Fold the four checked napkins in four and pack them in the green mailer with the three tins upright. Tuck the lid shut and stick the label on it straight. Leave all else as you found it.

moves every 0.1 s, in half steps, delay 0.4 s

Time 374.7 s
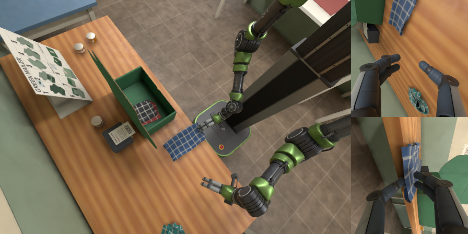C570 R565731311416521450482402489016t500484645i512516646m488516646e612654409 L561699237439574528567567468039t500529646i512473647m488472647e652651279

Rt500504500i500495500m500495500
Rt500505500i500496500m500495500
Rt500504500i500495500m500495500
Rt500505500i500495500m500495500
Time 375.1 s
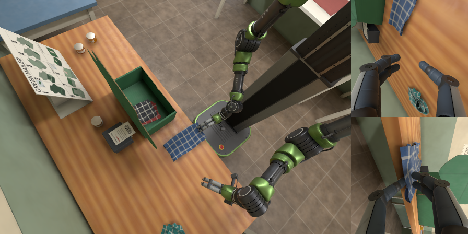C570 R565731311416521450482402489007t500487645i512511646m488512647e612654409 L561699237439574528567567468039t500529646i512473647m488472647e652651279

Rt500505500i500495500m500495500
Rt500506500i500494500m500494500
Rt500503499i500497499m500497499
Rt500508496i500493497m500493497
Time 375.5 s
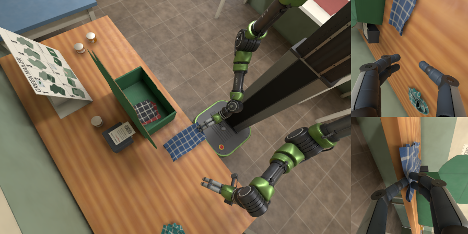C570 R565731312416521450481402489000t500490646i512507647m488507647e612654409 L561699237439574528567567468039t500529646i512473647m488472647e652651279

Rt500512495i500490496m500490496
Rt500514494i500489495m500489495
hold
hold
hold
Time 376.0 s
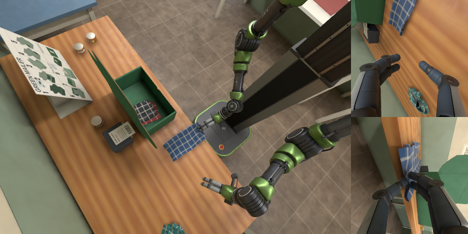C570 R565731312416522450481402489000t500491647i512506648m488505648e612654409 L561699237439574528567567468039t500529646i512473647m488472647e652651278

hold
R499488498500500500500
R502478499501500497500
R503466501503500496500
R504458503502500495500
R501448502504498494500
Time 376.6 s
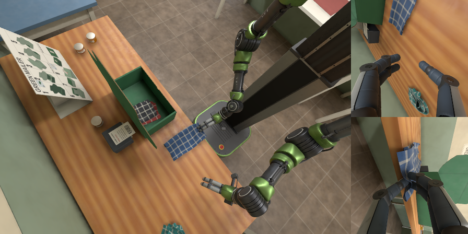C570 R565731312416522450481402489000t500492646i512504647m488505648e612654410 L561699237439574528567567468039t500529646i512473647m488472647e652651279

R496440497504496494500t500511495i500492496m500491496
R489426490504494494500t500508497i500494498m500493497
R481416487505492496500
R474406482504492494500m500494497
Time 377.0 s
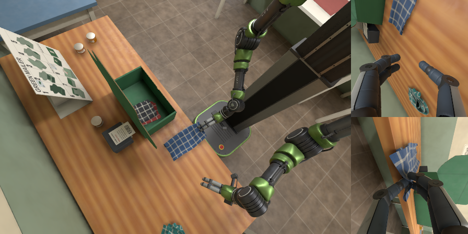C570 R565725312417524451479403488000t500492646i512504647m488505648e613653413 L561699237439574529567567468039t500529646i512473647m488472647e652651279

R470400479504490494500
R467398478506490493500
R467398478506490493500
R467398476506488493500
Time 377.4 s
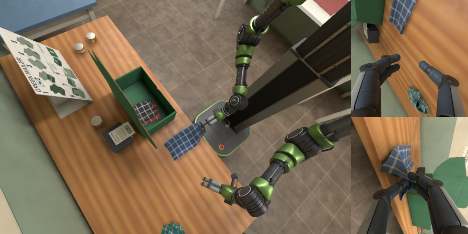C570 R563713310419529448476404484000t500492647i512504648m488505648e616651417 L561699237439574529567567468039t500529646i512473647m488472647e652651279

R465398477506486493500
R462396476506486493500
R458396476507484492500
R457396478507484492500
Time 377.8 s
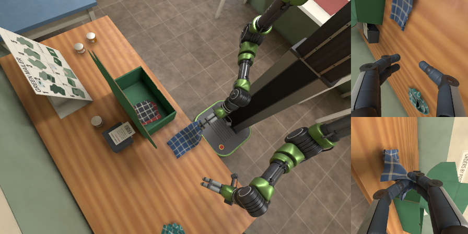C570 R558697306424534445472406480000t500492647i512504648m488505648e620652415 L561699237439574529567567468039t500529646i512473647m488472647e652651279

R457398478509482491500
R458402482509480491500
R460404486507480492500
R461408496505476497500
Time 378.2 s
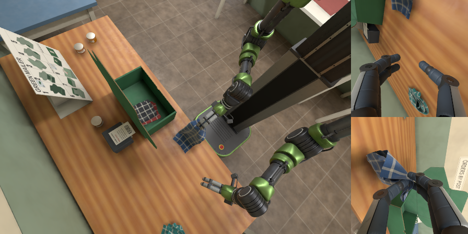C570 R551680302431540440470408474000t500492647i512504648m488505648e621654407 L561699237439574528567567468039t500529646i512473647m488472647e652651279

R459408506499474503500
R454408520496470506500
R448410531494468510500
R443416543494466512500
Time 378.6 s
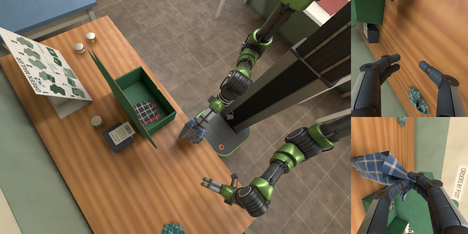C570 R544664299440546435469411466000t500492647i512504648m488505648e617656394 L561699237439574529567567468039t500529646i512473647m488472647e652651279

R439424549493464512500
R434438553493464512500
R433454556494464512500
R433472558497466512500
